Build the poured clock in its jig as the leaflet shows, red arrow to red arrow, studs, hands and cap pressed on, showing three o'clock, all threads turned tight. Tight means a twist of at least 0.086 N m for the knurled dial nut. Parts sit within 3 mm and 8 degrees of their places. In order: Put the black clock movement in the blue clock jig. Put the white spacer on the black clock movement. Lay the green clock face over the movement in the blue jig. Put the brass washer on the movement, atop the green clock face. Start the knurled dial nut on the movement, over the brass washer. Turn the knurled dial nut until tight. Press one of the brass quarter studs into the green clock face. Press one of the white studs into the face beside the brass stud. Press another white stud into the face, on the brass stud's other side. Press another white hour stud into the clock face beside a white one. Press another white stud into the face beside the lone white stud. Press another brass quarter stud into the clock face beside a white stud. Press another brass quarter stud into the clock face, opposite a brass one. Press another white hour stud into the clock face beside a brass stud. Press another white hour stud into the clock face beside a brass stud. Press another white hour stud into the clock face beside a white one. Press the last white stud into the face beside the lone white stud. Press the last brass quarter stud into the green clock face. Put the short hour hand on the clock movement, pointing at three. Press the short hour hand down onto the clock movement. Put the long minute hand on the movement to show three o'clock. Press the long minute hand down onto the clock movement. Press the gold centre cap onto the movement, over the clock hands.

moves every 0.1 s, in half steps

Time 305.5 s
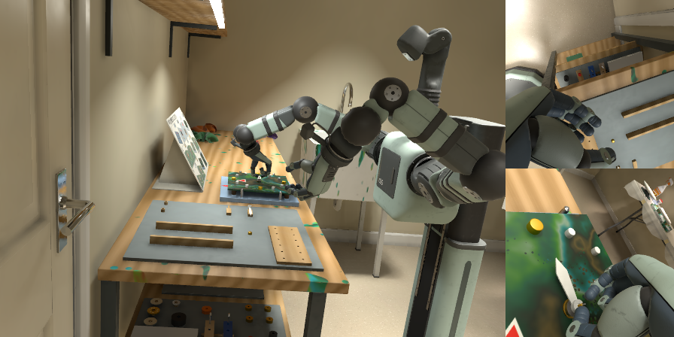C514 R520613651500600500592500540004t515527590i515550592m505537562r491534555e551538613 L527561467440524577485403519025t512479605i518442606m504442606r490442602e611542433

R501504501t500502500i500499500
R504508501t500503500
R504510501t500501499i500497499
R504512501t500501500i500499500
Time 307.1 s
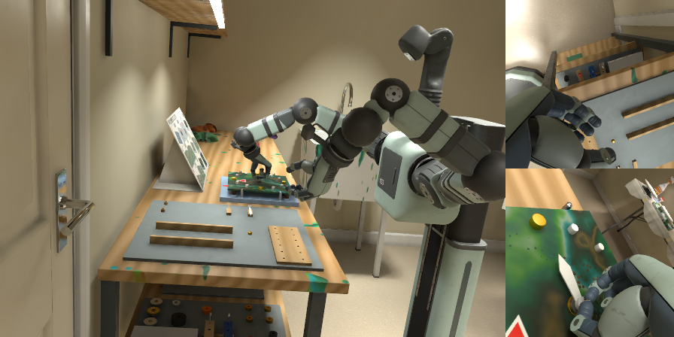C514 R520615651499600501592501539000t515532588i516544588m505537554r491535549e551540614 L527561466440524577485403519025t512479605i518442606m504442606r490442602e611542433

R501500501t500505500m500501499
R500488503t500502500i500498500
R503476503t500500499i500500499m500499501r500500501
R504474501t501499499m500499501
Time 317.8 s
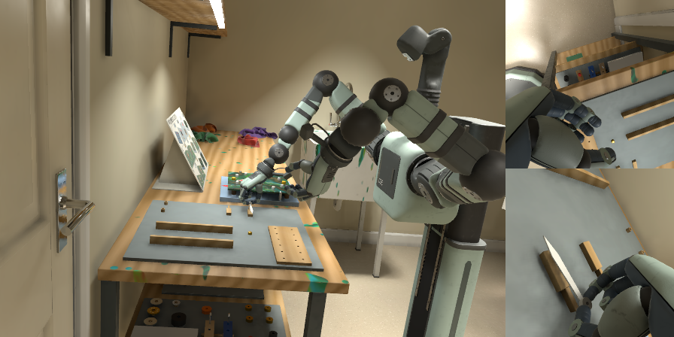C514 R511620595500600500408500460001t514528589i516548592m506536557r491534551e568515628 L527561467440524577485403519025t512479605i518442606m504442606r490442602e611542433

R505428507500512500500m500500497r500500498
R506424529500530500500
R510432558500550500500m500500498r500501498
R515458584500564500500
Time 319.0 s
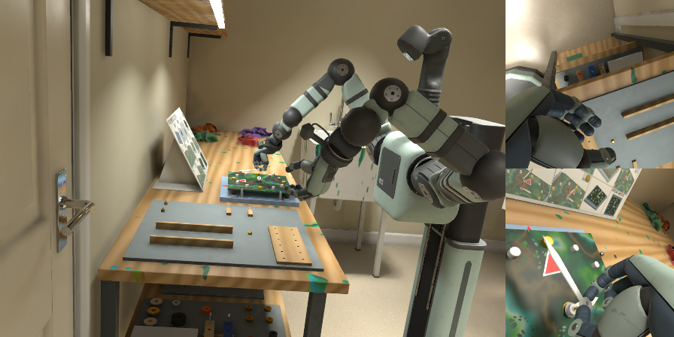C514 R519605649500600499453501588002t514528590i516548592m506537553r491536548e579505624 L527561467440524577485403519025t512479605i518442606m504442606r490442602e611542433

R508528539501532501500
R505520518
R503506506
R503500500500500500500
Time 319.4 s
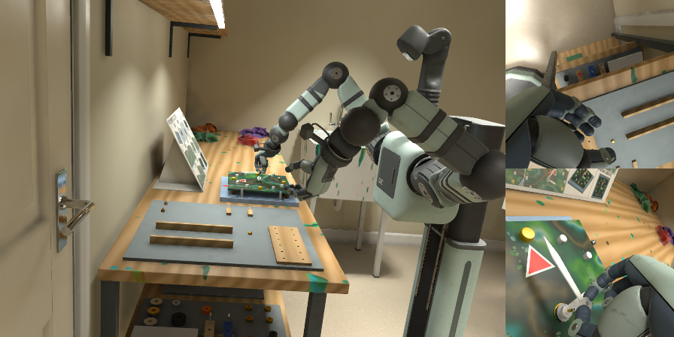C514 R520609653500600500461500592002t514528590i516548592m506537553r491536548e575508624 L527561467440524577485403519025t512479605i518442606m504442606r490442602e611542433

hold
R500500500501500501500t502507498i501493496
R501506499506504508500t502508497i501491495
R504512496509508514500r500500499
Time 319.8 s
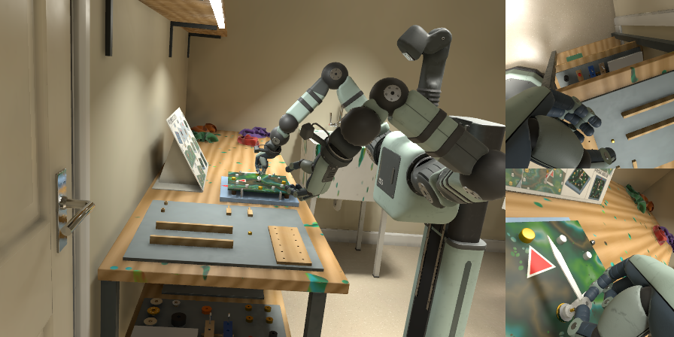C514 R520610652496600503463496593001t515528590i515547591m506537553r491536548e574508623 L527561467440524577485403519025t512479605i518442606m504442606r490442602e611542433

R503510497506506511500t501510496i502490495
hold
hold
R503498503
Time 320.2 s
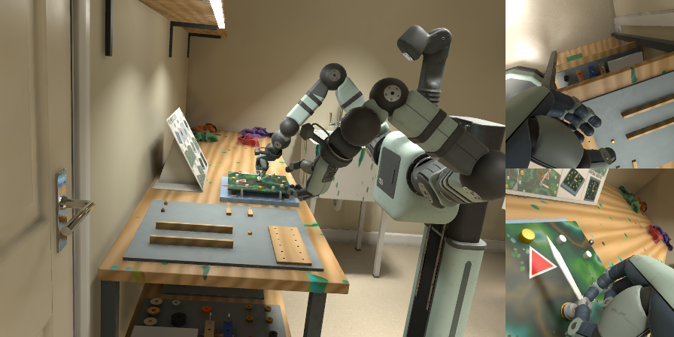C514 R520611652493600505465493594001t515528590i515547592m506537553r491536547e572509622 L527561467440524577485403519025t512479605i518442606m504442606r490442602e611542433

R503500503
R503504503500502500500
R504506504
R502506504
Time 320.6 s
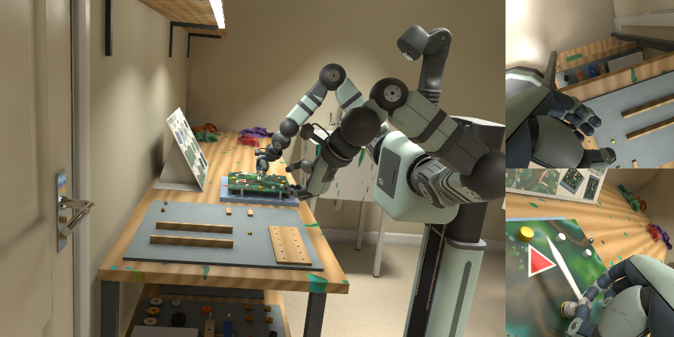C514 R520611652493600505466493594001t515528590i515547592m506537553r491536547e572510622 L527561467440524577485403519025t512479605i518442606m504442606r490442602e611542433

R503506503
hold
hold
R501500501
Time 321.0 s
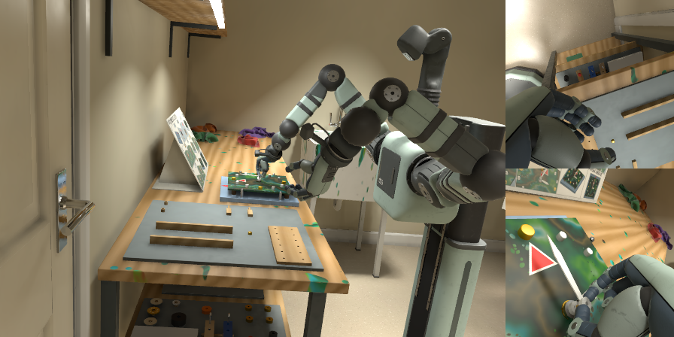C514 R520612652493600505466493594001t515528590i515547592m506537553r491536547e572510622 L527561467440524577485403519025t512479605i518442606m504442606r490442602e611542433

hold
hold
R500502503
hold
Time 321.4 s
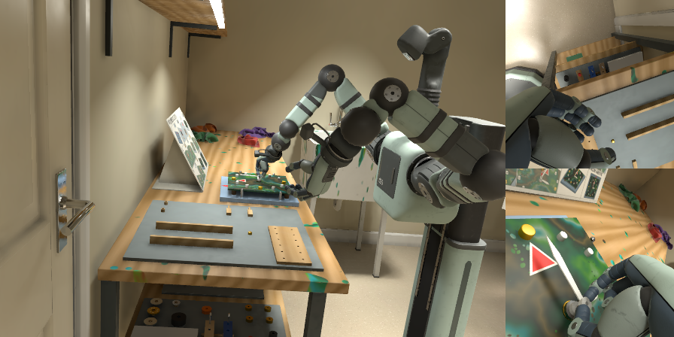C514 R520612652493600505466493594001t515528590i515547592m506537553r491536547e571510622 L527561467440524577485403519025t512479605i518442606m504442606r490442602e611542433

R501502501
R503504500
R504506501
hold
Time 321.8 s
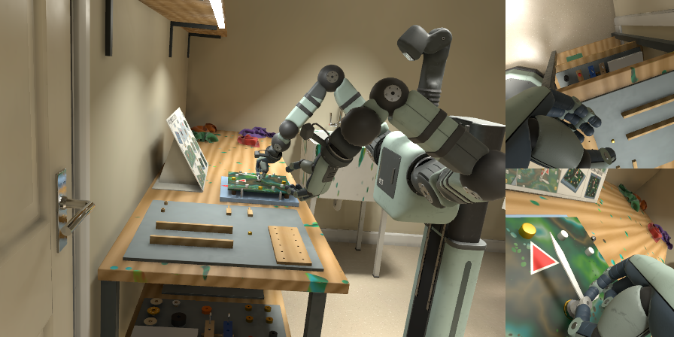C514 R520613652493600505466493594001t515529590i515547592m506537553r491536547e571511622 L527561467440524577485403519025t512479605i518442606m504442606r490442602e611542433

hold
hold
hold
hold
hold
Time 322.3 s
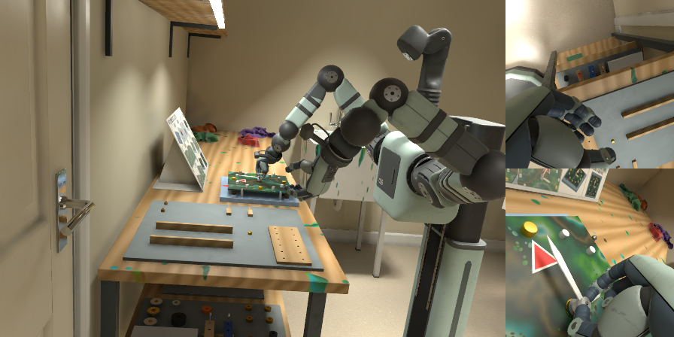C514 R520613652493600505466493594001t515528590i515547592m506537553r491536547e571511622 L527561467440524577485403519025t512479605i518442606m504442606r490442602e611542433

hold
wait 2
R503502503500494500500
R503502503500488500500t501507497i502492495
R503500503500490500500t500502499i500497498
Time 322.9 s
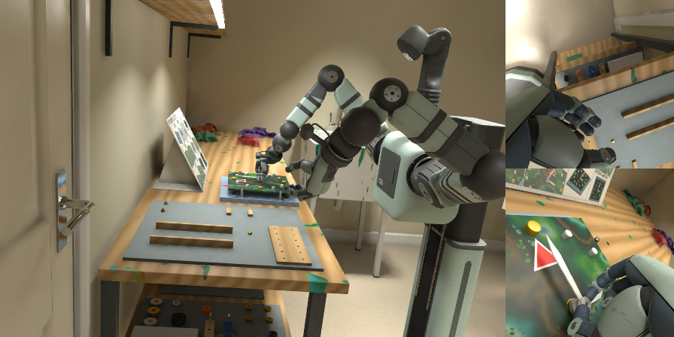C514 R520614652493600505461493592001t515528590i516547592m506537553r491536547e571511623 L527561467440524577485403519025t512479605i518442606m504442606r490442602e611542433

Rt500499500i499500500
Ri500501500
Ri500501500
Rt500499500i500501500
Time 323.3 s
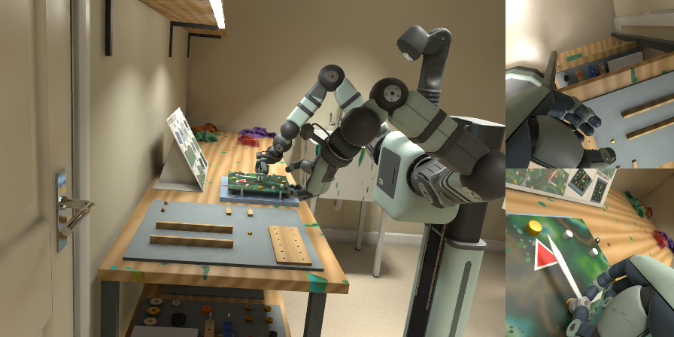C514 R520614652493600505460493591004t515527591i515549592m506537553r491536547e572510623 L527561467440524577485403519025t512479605i518442606m504442606r490442602e611542433

R503498503t499497500i499503500
R503496503t499493500i499508499m500499503r500499502
R501494501t499494500m500500505r500498505
R501490501t500498500i500504500m500500505r500498507
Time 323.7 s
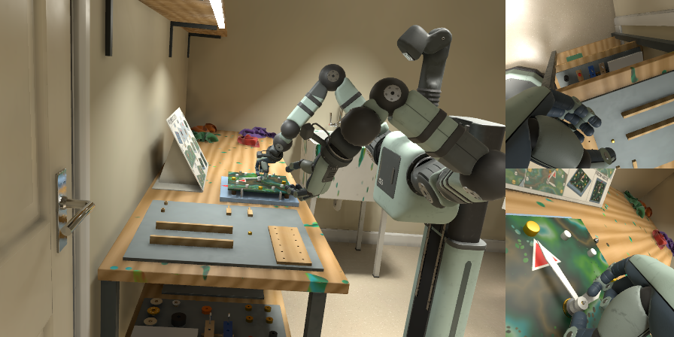C514 R521613652493600505460493592013t514520591i514556591m506537557r491534550e572510623 L527561467440524577485403519025t512479605i518442606m504442606r490442602e611542433

R501486501499500499500t500502500i500497500m499500507r500499507
R501488501494500492500t500505500i500495500
R500492500491500486500t500505500i500495500m500500503
R501498501492500490500t500504500i501495500
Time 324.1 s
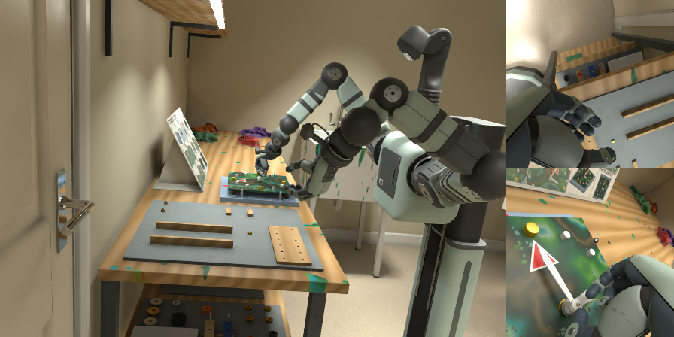C514 R521611652499600501460499592006t514525591i515552592m505537562r491534556e574509624 L527561467440524577485403519025t512479605i518442606m504442606r490442602e611542433

R501502501i501495500
R501502501t500502500
R503504500t500502500i500498500
R503506500t500503500
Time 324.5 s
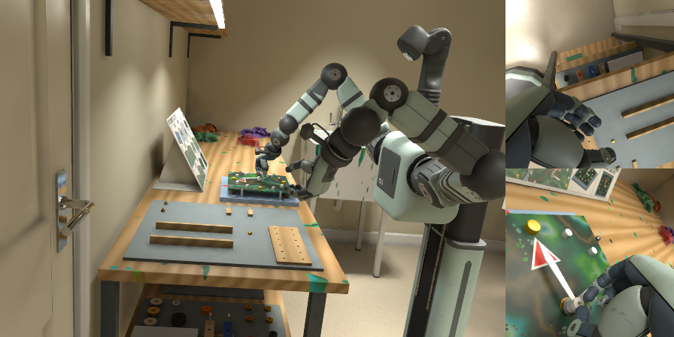C514 R521612652500600500460500592002t515528591i516548592m505537562r491534556e574509625 L527561467440524577485403519025t512479605i518442606m504442606r490442602e611542433

R501508501t500504500
R501510501t500501499i500498499
R503510500t501504497i501494497m500500498r500500498
R503510500t501508495i501492496m500500497
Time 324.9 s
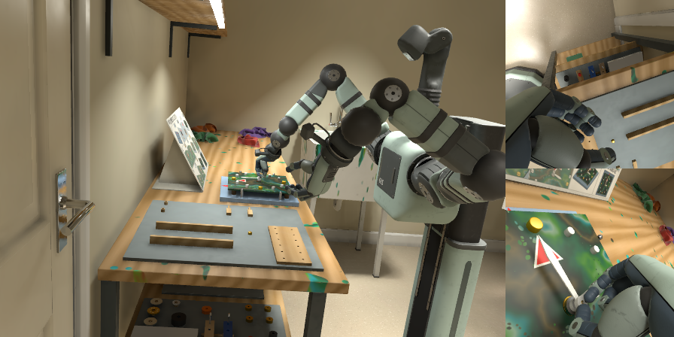C514 R521613652499600500460500592000t515530590i516545589m506537561r491534555e573510625 L527561467440524577485403519025t512479605i518442606m504442606r490442602e611542433

Rt501509496i501492497r500500497
Rm500500497
Rt501508496r500500498
R501508501m500500497r500500498
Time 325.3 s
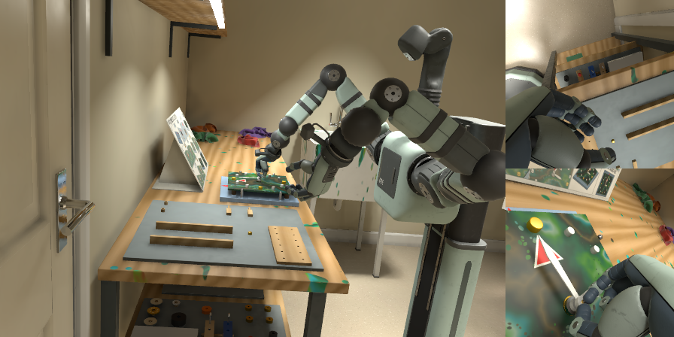C514 R521613652499600500460500592000t514530590i516544590m506537558r491534552e573510625 L527561467440524577485403519025t512479605i518442606m504442606r490442602e611542433

R501508501499510499500t501507496i501495498r500500498
R503508500499520499500t501506497i501496499m500500497r500500498
R503508500500516497500t501505497r500501498
Rt501505498m500500498r500501498
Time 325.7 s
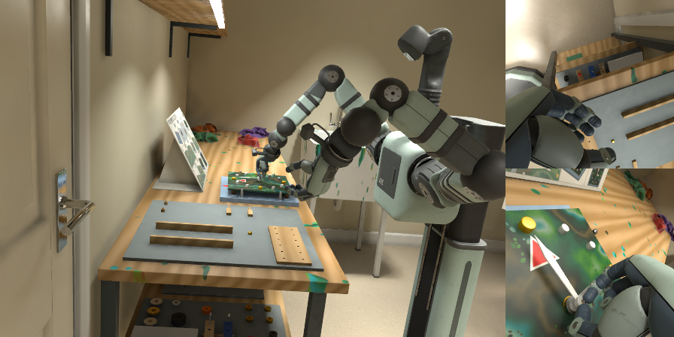C514 R521613652500600500470500595000t515529590i517544590m506537555r491534549e571511623 L527561467440524577485403519025t512479605i518442606m504442606r490442602e611542433

Ri500497500m500501498r500501498
hold
Rr500501499
R501508501500508500500r500501499
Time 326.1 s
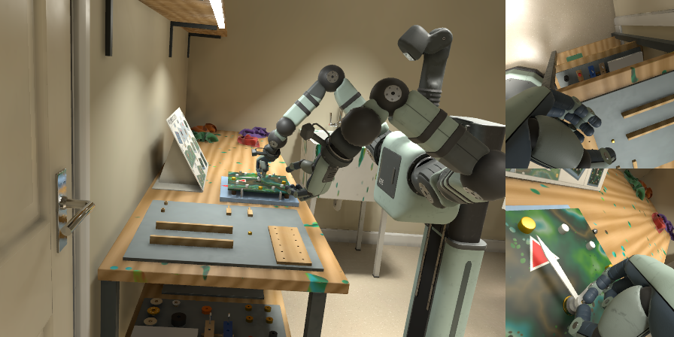C514 R521613652500600500470500595000t514529590i516544590m506538553r491535548e571511623 L527561467440524577485403519025t512479605i518442606m504442606r490442602e611542433

R503508500500514500500t501504498i500498500r500501499
hold
hold
hold
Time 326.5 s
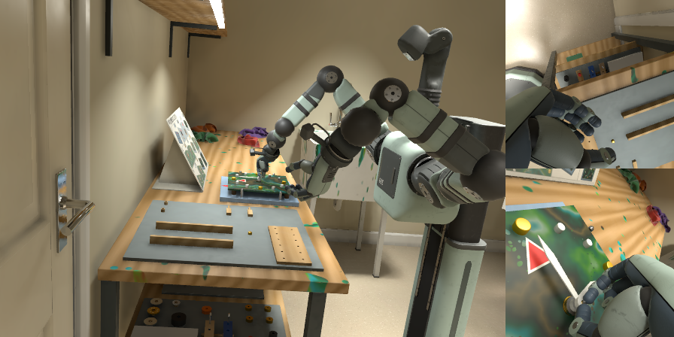C514 R521613652500600501476499597000t515529590i516544589m506538553r491536547e570511622 L527561467440524577485403519025t512479605i518442606m504442606r490442602e611542433

R501508501499496499500t501505498
R501508501499492499500
R503512500
R503516500499496499500
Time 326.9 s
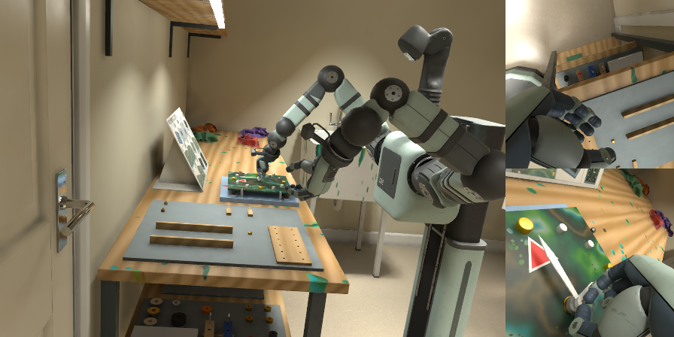C514 R521613652499600501472499596000t515529590i516544589m506538553r491536547e571511622 L527561467440524577485403519025t512479605i518442606m504442606r490442602e611542433

R503520500499498499500i500497500
R504522501t501507497i501496499
Rt501508496i501494498
R503520500t501510496i501492498
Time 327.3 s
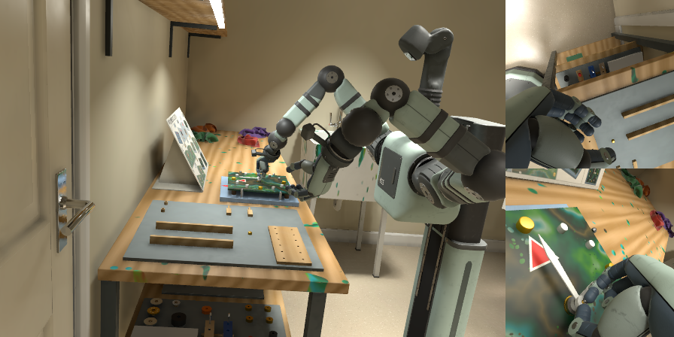C514 R521613652499600501472499596000t515529589i517544588m506538553r491536547e570511623 L527561466440524577485403519025t512479605i518442606m504442606r490442602e610542433

R501506501t501513494i501491497
R500492500t501511496i501493498
R500480500t500503498i500497498
R501472501t500499498i500500498
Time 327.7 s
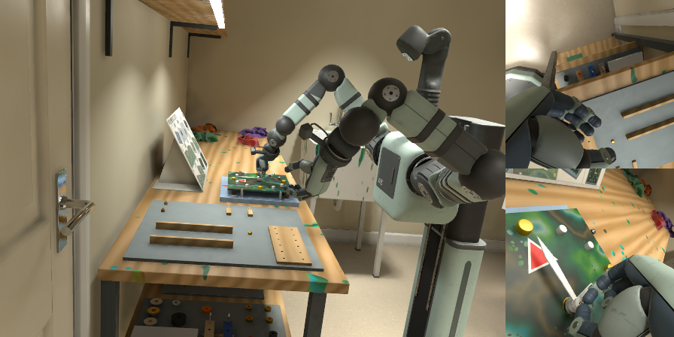C514 R520611652500600500471500596000t515531589i517542588m506538553r491536547e572510623 L527561467441525577485403519025t512479605i518442606m504442606r490442602e610542433

R504476501i500501498
Rt500493502i499509502m500499504r500499504
Rt500491503i498512503m500500505
Rt499494501i498511503m500500505r500499504
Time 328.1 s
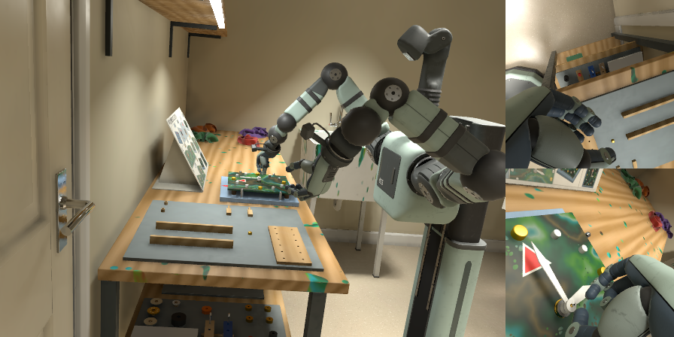C514 R521609652500600500471500596009t515523591i515552590m506537557r491535550e573509622 L527561467440524577485403519025t512479605i518442606m504442606r490442602e611542433

Rm500500505r500499504
Rm500499504r500499504
R501490496500492500500m500499503
R499476483500480500500r500500502
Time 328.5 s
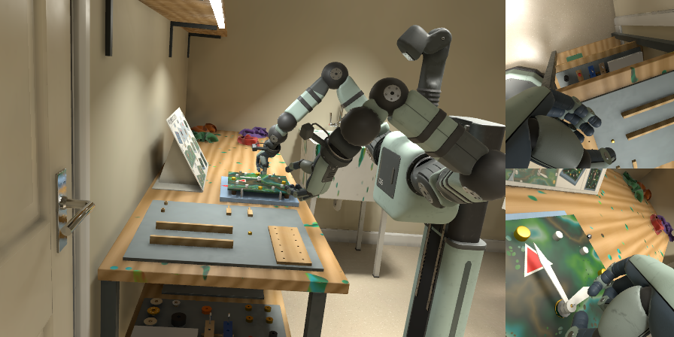C514 R521608651500600500467500594012t514522590i514556591m506536561r491534554e574508622 L527561467440524577485403519025t512479605i518442606m504442606r490442602e611542433

R497470468500464500500t501501500
R495476452500446500500
R493486445500436500500e532482515
R493494442500434500500e528488523
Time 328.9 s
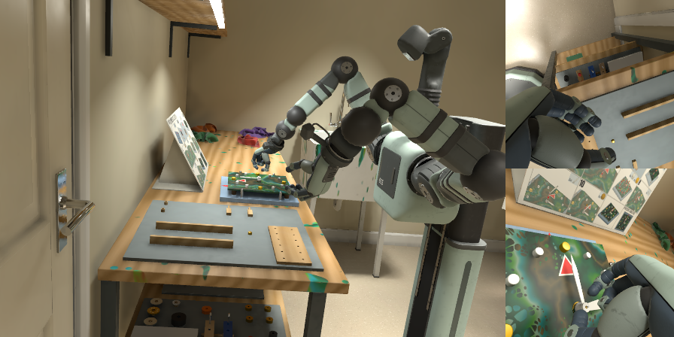C514 R519603640500600500432500573011t515523590i514556591m506536562r491534555e581503623 L527561467440524577485403519025t512479605i518442606m504442606r490442602e611542433

R493498442500434500500e523494526
R493498442500434500500
R493498442500434500500
R493500442500436500500
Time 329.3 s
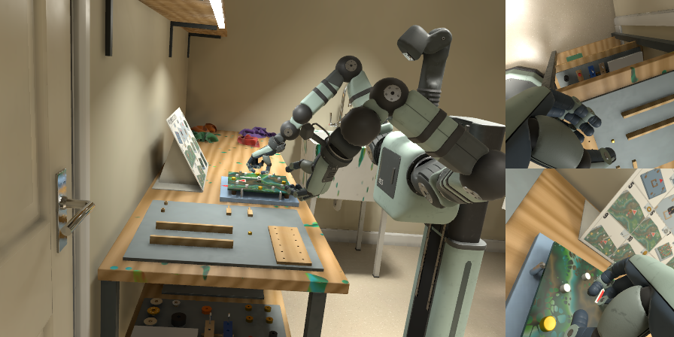C514 R517603627500600501405500531011t515523590i514556591m506536562r491534555e586502629 L527561467440524577485403519025t512479605i518442606m504442606r490442602e611542433

R495500446499438501500
R493500454499444501500
R496500469500460500500
R499500486499482499500
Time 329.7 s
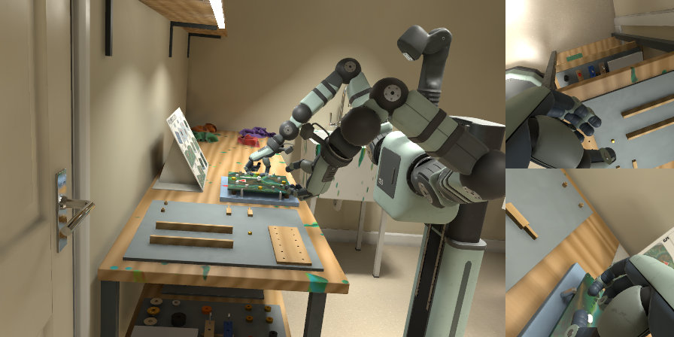C514 R516603618500600500400500496011t515523590i514556591m506536562r491534555e587503635 L527561467440524577485403519025t512479605i518442606m504442606r490442602e611542433

hold
R503498503500500500500
hold
R501500487500498500500
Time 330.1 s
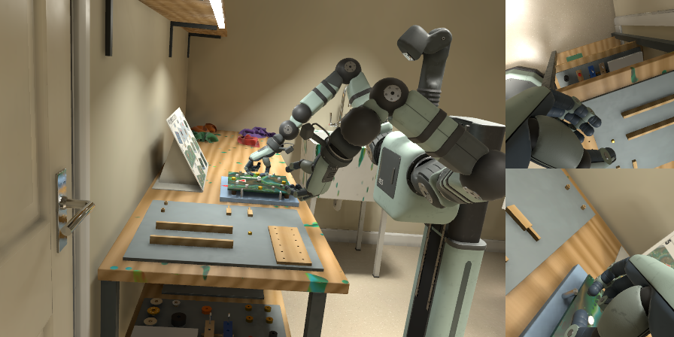C514 R516603617500600500400500495011t515523590i514556591m506536562r491534555e588503635 L527561467440524577485403519025t512479605i518442606m504442606r490442602e611542433

R500500462500496500500
R498500436500492500500
R497500411500488500500
R496500397500486500500
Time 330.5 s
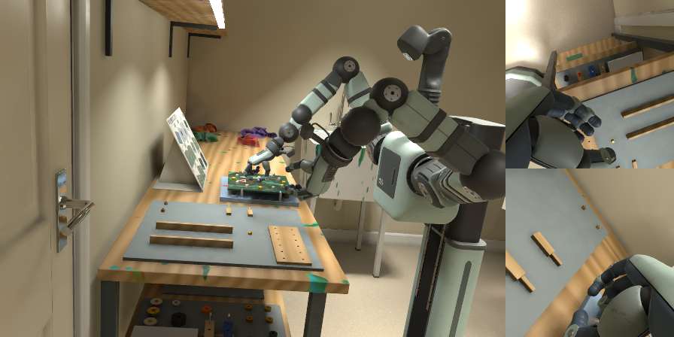C514 R515603601500600500401500488011t515523590i514556591m506536562r491534555e584503627 L527561467440524577485403519025t512479605i518442606m504442606r490442602e611542433

R498498393500486500500
R499498394499486501500
R498500395499484501500
R496500397500484500500
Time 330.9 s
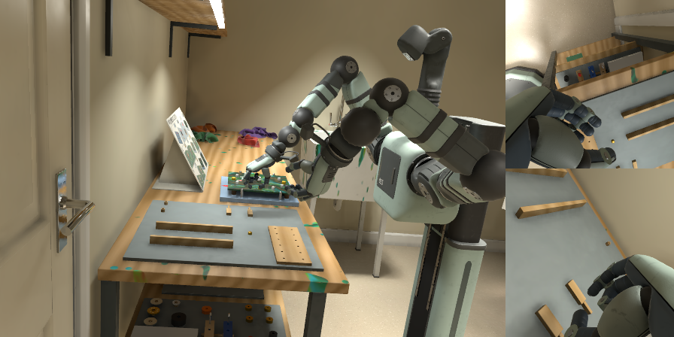C514 R514603577500600501403500477011t515523590i514556591m506536562r491534555e579503612 L527561467440524577485403519025t512479605i518442606m504442606r490442602e611542433

R498500395499486499500
R496500394497486500500
R498504395499484501500
R498516407500486500500
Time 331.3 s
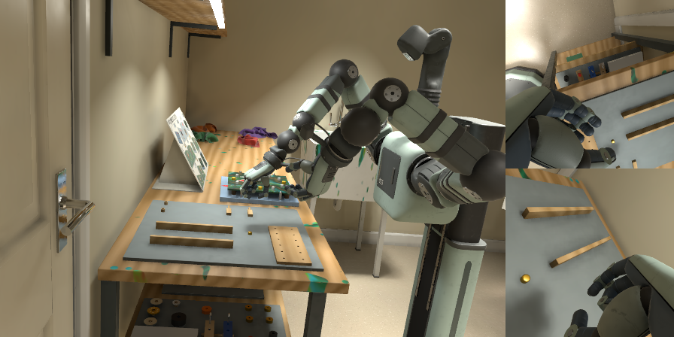C514 R513604554500600500406500466011t515523590i514556591m506536562r491534555e576506598 L527561467440524577485403519025t512479605i518442606m504442606r490442602e611542433

R499532424500490500500
R499546445499492501500
R498554466
R501558482499498501500e464544483
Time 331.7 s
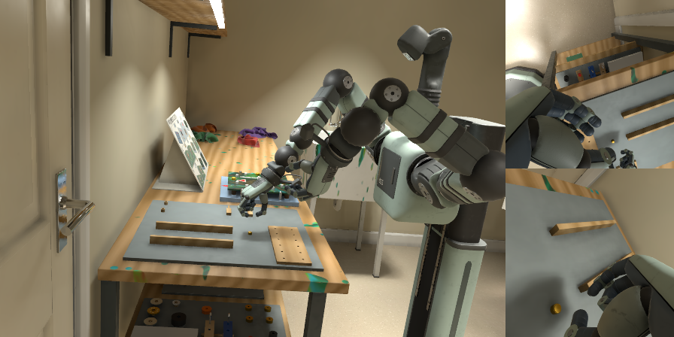C514 R512615543500600500408500462011t515523590i514556591m506536562r491534555e570513588 L527561467440524577485403519025t512479605i518442606m504442606r490442602e611542433

R501556493500498500500e460544499
R501540499e469534504
R503518503e485518502
hold
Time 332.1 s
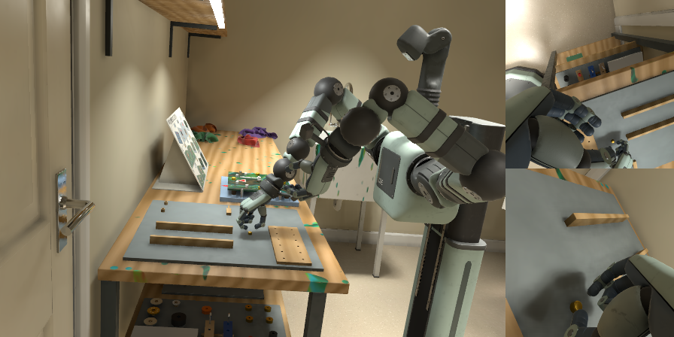C514 R512622542500600500408500461011t515523590i514556591m506536562r491534555e564520588 L527561467440524577485403519025t512479605i518442606m504442606r490442602e611542433

hold
hold
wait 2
R499498501
hold
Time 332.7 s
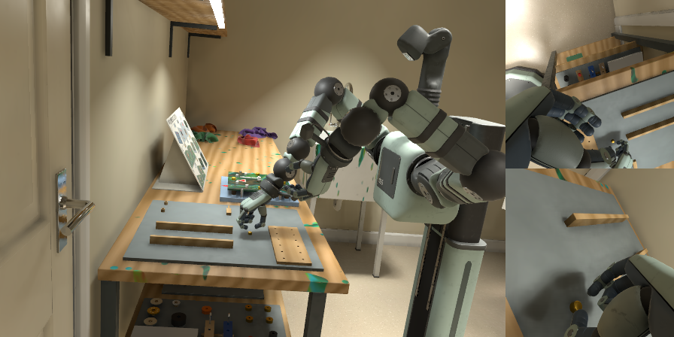C514 R512622542500600500408500461011t515523590i514556591m506536562r491534555e564520588 L527561467440524577485403519025t512479605i518442606m504442606r490442602e611542433

hold
hold
R500508503
R499516504t500501500i500499500
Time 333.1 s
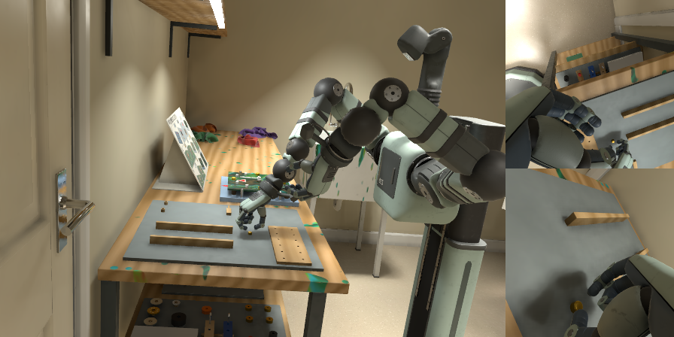C514 R512623542500600500408500461011t515523590i514556591m506536562r491534555e564521588 L527561467440524577485403519025t512479605i518442606m504442606r490442602e611542433

R499518504t500504501i501496501
R500514503
R501508501t500504500i501495500
Ri500495500
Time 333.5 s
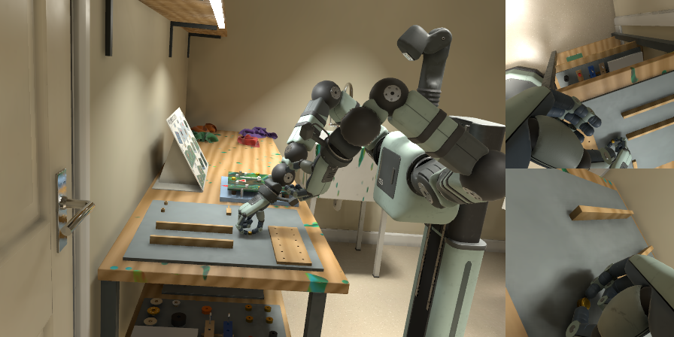C514 R511626542500600500408500461004t515527591i515551592m506536562r491534555e563523587 L527561467440524577485403519025t512479605i518442606m504442606r490442602e611542433

Ri500495500
Rt500502500i500495500
Rt500499500i500499499
Rt500501498i501497497m500500499r500500499
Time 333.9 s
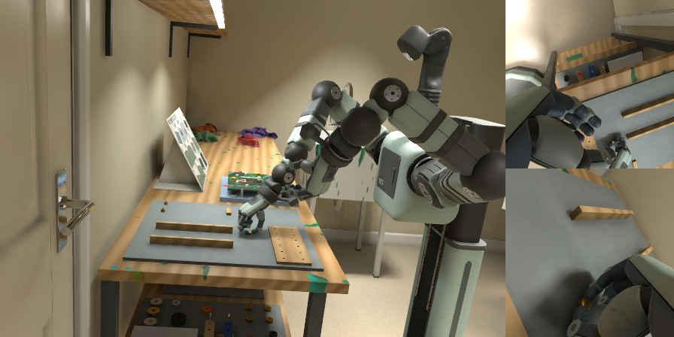C514 R511626542500600500408500461003t515527591i515549592m506536562r491534555e563523587 L527561467440524577485403519025t512479605i518442606m504442606r490442602e611542433

Rt500504497i501495496m500500497r500500497
Rt501505497
R501496501t501506498i501495498m500500497
R501488501m500500497r500500498
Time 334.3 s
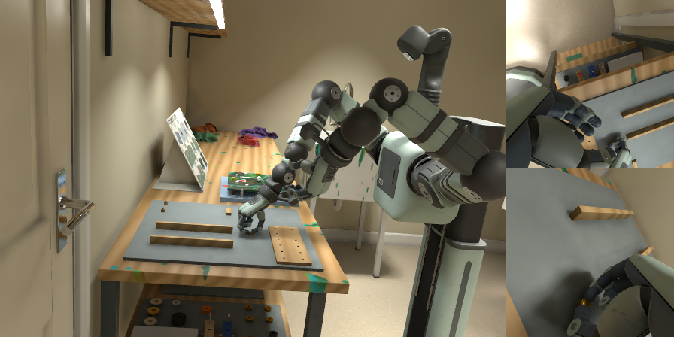C514 R511626542500600500408500461001t515528589i516548591m506536558r491534552e563523587 L527561467440524577485403519025t512479605i518442606m504442606r490442602e611542433

R501478501i501494498r500500498
R503460503t500506498m500500497r500500498
R503442506r500501498
R504426514
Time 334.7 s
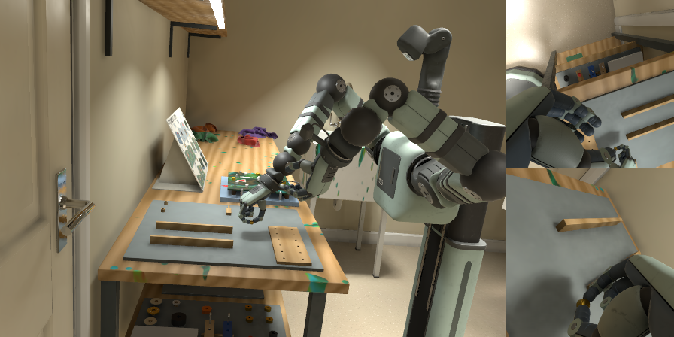C514 R511618542500600500408500461001t515528590i515547592m506536555r491534550e566518589 L527561467440524577485403519025t512479605i518442606m504442606r490442602e611542433

R504416531500498500500i501494497m500501498r500501498
R506434562500494500500
R507460590500490500500
R508482604500490500500m500501499r500501498
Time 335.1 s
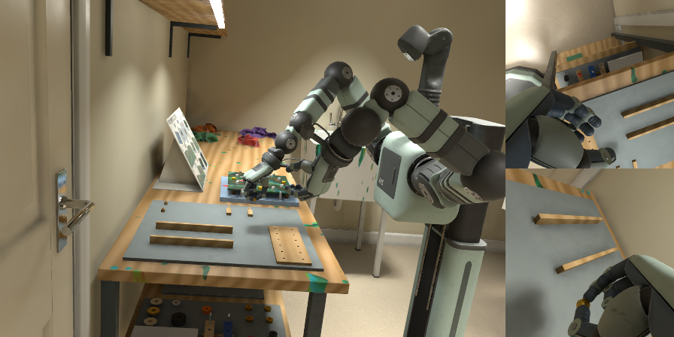C514 R513604558500600500410500456002t515528590i515547592m506537553r491535548e573508602 L527561467440524577485403519025t512479605i518442606m504442606r490442602e611542433

R508492607500490500500
R509498606500490500500
R509500606500490500500
R508500607500492500500
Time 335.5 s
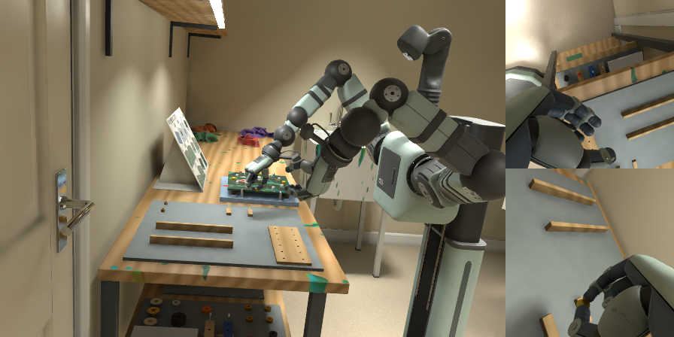C514 R514603581500600500414500450002t515528590i515547592m506538553r491536547e576506622 L527561467440524577485403519025t512479605i518442606m504442606r490442602e611542433

R510500609501492499500
R510498609501490499500
R508498607500490500500e532518581
R509500606500490500500e535522575
